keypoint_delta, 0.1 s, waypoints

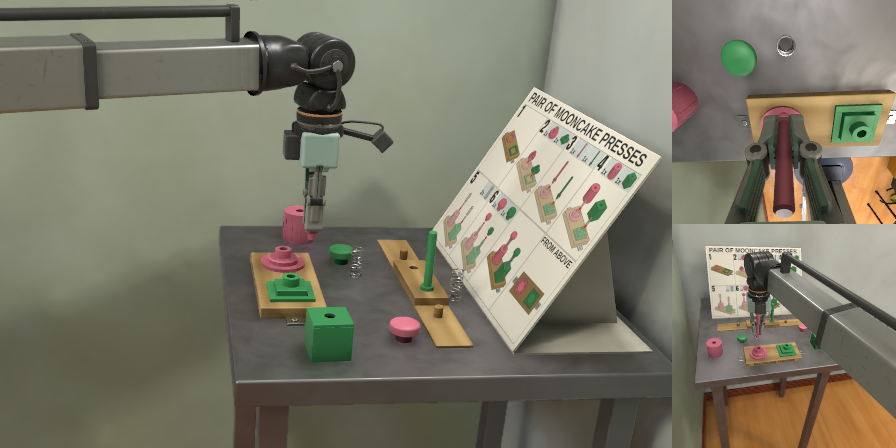R -4 424 1213, 0 100 0, 15 0 -99, 10. Camera 512, 2 33 94, 100 -7 0

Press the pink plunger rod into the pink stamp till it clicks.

R465502496501500490497500511
